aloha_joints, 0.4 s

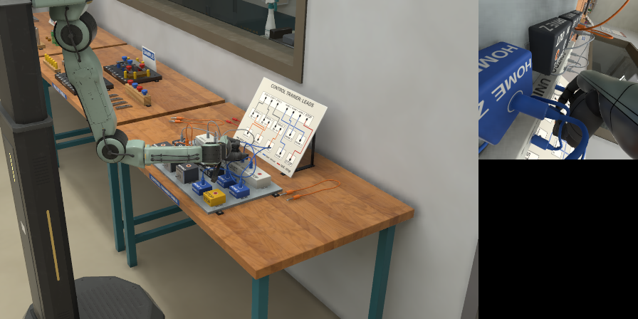R joints 30 6 85 71 -68 -158, 654 -102 80, 93 -5 -37, 6 100 1, 0, tips 17 43 129, 25 66 131, 8 55 76, -13 51 67. Torso joints 651. Base. Camera -482 -1840 1078, 48 76 -44, 84 -54 1
[0.532, 0.102, 1.482, 1.240, -1.181, -2.754, 0.00, 0.017, 0.043, 0.129, 0.025, 0.066, 0.131, 0.008, 0.055, 0.076, -0.013, 0.051, 0.067, 0.651, 0.000, 0.000, 0.000]

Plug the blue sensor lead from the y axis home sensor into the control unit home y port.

[0.533, 0.102, 1.486, 1.239, -1.183, -2.752, 0.06, 0.023, 0.038, 0.129, 0.025, 0.075, 0.130, 0.008, 0.052, 0.089, -0.013, 0.049, 0.079, 0.651, 0.000, 0.000, 0.000]
